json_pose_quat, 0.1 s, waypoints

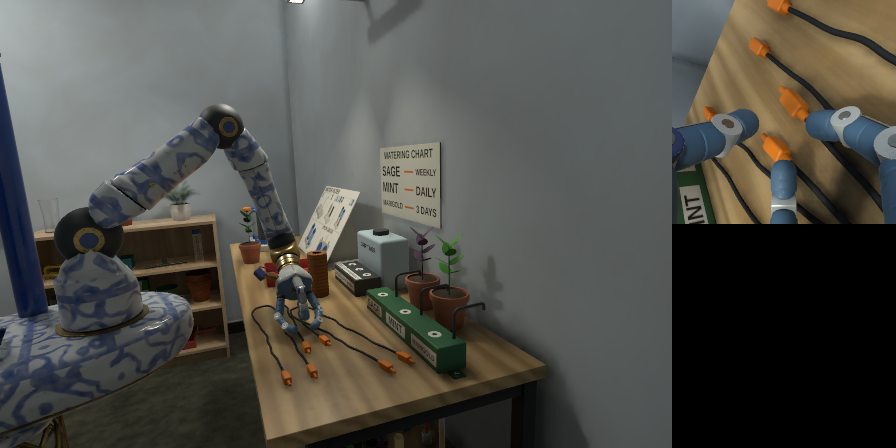R 408 -185 42, -26 -80 -54, 16 51 -84, 35, tips 0 -27 146, 21 12 146, -21 12 146. Base. Camera 37 -853 384, 57 81 -17, 81 -58 -5
{"arm": {"position": [0.408, -0.185, 0.042], "rotation": [0.074, -0.134, -0.866, 0.476], "gripper": 0.035, "thumb": [0.000, -0.027, 0.146], "index": [0.021, 0.012, 0.146], "middle": [-0.021, 0.012, 0.146]}, "base": [0.000, 0.000, 0.000]}

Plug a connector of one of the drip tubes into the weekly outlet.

{"arm": {"position": [0.409, -0.192, 0.027], "rotation": [0.075, -0.133, -0.869, 0.471], "gripper": 0.026, "thumb": [0.000, -0.021, 0.145], "index": [0.015, 0.008, 0.144], "middle": [-0.015, 0.009, 0.144]}, "base": [0.001, 0.000, 0.000]}
